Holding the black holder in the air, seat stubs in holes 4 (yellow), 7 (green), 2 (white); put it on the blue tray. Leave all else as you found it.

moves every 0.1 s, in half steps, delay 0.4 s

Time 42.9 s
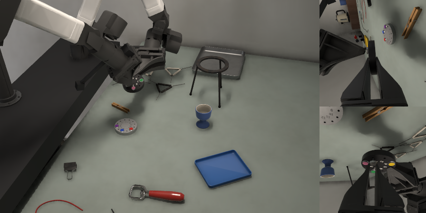C537 R474654487550576542467471590011 L476655498484531406495595532012

hold
R492526497496498505500
hold
hold
R495516496
R496508495
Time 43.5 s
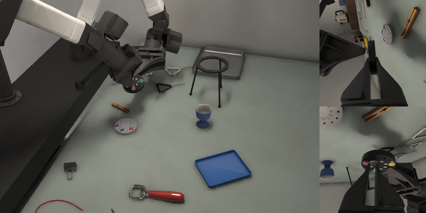C537 R474655488550576542467471590011 L476656498484532407496594533012

R495512494
R495516494496500505500
R492520494495498506500
R490524493495498506500
R491526496
R492526497
R495522494496500505500
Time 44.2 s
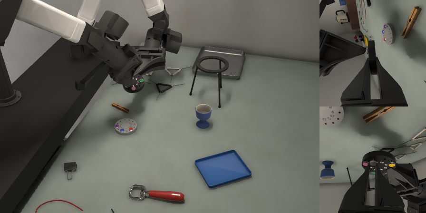C537 R474655487549577542467472590011 L476656498484532406495594533012

hold
hold
R498518499498498503500
R500516503
R501516506
R502516504499500502510
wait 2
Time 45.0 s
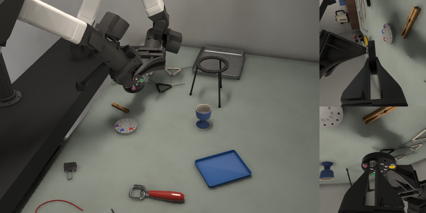C537 R474656488548577542466472590011 L476656498484532407496594533012

hold
R498516499499500502540
R496502495499500502540
R493488492499496502533
R492478497500488497500
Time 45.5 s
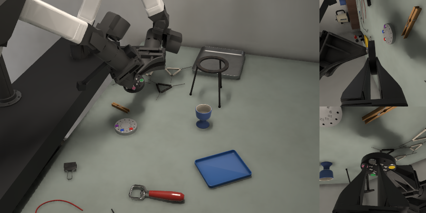C537 R474656488548577542467472590021 L476655497484531406495595532012

R494476501502482491500
R498482503503478490500
R500488503504476488500
R503490502504476488500
R502492501501476488500
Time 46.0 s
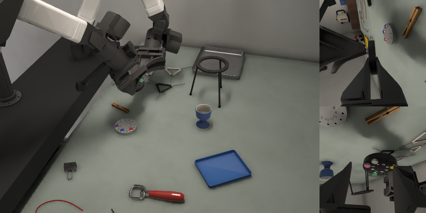C537 R474654487547576545459474587075 L476655497484531406495595532012

R502494501501476488500
R502494501501476488500
R500492500501476488500
R500490500502476487500
R500492500504476488500
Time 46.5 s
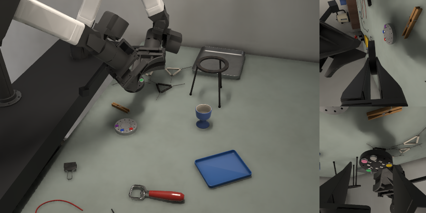C537 R474653487543572555440478577075 L476655497484531406495595532012

R502494501503478490500
R502494501503480490500
R500492503502484491500
R500496500501490496500
hold
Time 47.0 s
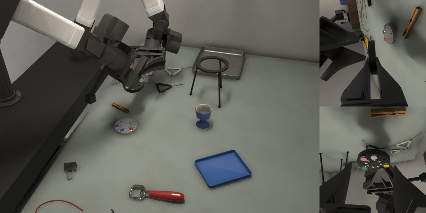C537 R474653487538568563426483565075 L476655497484531406495595532012

hold
hold
R503512510501498498500
R504526518503496500500
R510528523502496501500
R514518528502496501500
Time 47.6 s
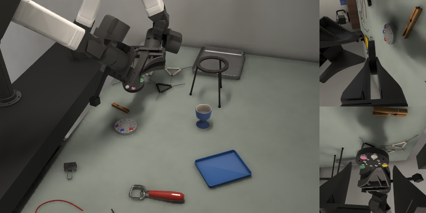C537 R473653488536566566420485559075 L476655497484531406495595532012

R517508530
R514504525500498500460
R507504518500498500460
R504502508500498500460
R504502508501500498490
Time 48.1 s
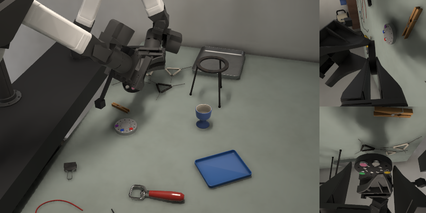C537 R476657493535565567419484557075 L476655497484531406495595532012

R503502510501500498490
R504504508501500498490
hold
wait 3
L499484494494498505522
L500488497498498503500
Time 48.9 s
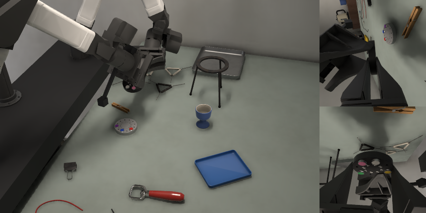C537 R477657494534566567419484557069 L476655497484531406495595532012

L501490498499498502500
L499492502500500500500
L503490520
L508482536
L511474551
R506504505 L508470556502498501500
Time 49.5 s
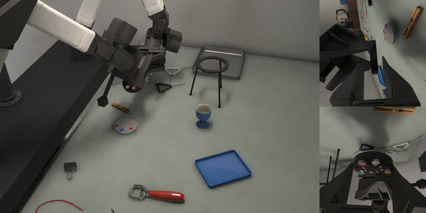C537 R477657494534566567419484557069 L476655498484531406495594532034

R517506490500504500500 L503470550502496504500
R529510472498510503500 L501472538504496505500
R548512446495518504500 L500480523
R561508429493522502500
R569506425493524502500
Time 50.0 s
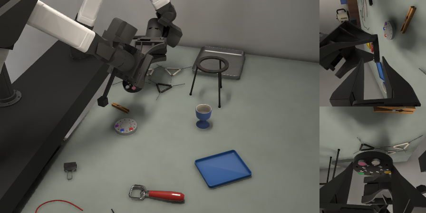C537 R477657493534566566420484557069 L477649509486532406494594533034

R571502423493526502500
R569496422494526501500
R569494422494524501500
R570496420494526501500
R572498421494526501500
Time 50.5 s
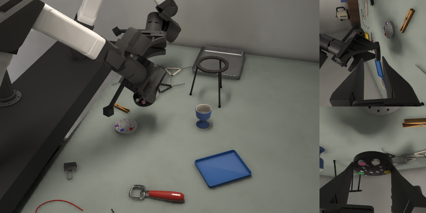C537 R491662473542575552434485574069 L477646511486532406492594534034

R570500420493526502500
R570502420493524502500
R567502421493524502500
R565502421493526502500
R564502418492526501500
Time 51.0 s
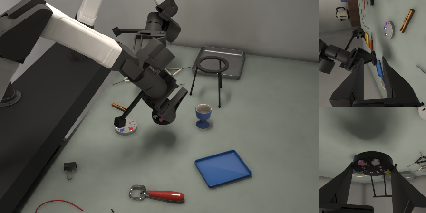C537 R504664455547579538450488586069 L477646511486532406491594534034

R565502417492526501500
R564502418493524502500
R562500421493524502500
R551498436494520501500
R541496456496514499500
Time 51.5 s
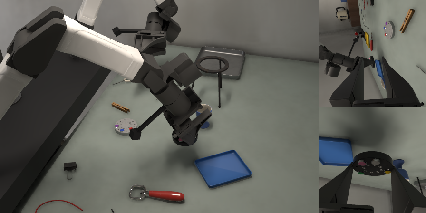C537 R520668432549585520472494596069 L477646511486532406492594534034

R525494476
R516492489500504497500
R510490497
hold
R515492496
